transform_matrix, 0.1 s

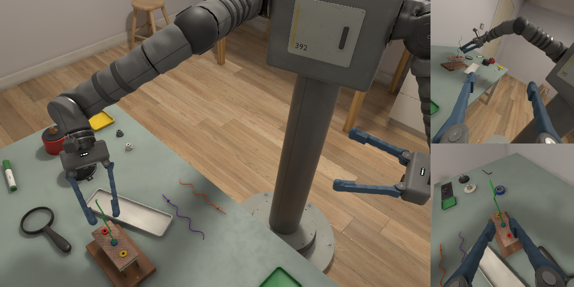R 735 -258 151, 44 62 -65, 81 -58 0, 34. L 407 172 258, 5 -100 -7, -97 -7 25, 124. Camera 987 177 789, -62 -36 -69, -50 87 0
right matrix: 0.378 0.812 0.444 0.735 0.525 -0.583 0.620 -0.258 0.763 -0.001 -0.647 0.151; gripper: 0.034
left matrix: 0.249 -0.967 0.054 0.407 -0.053 -0.069 -0.996 0.172 0.967 0.245 -0.069 0.258; gripper: 0.124

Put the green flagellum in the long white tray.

right matrix: 0.382 0.807 0.449 0.747 0.521 -0.590 0.616 -0.242 0.763 -0.001 -0.647 0.133; gripper: 0.016
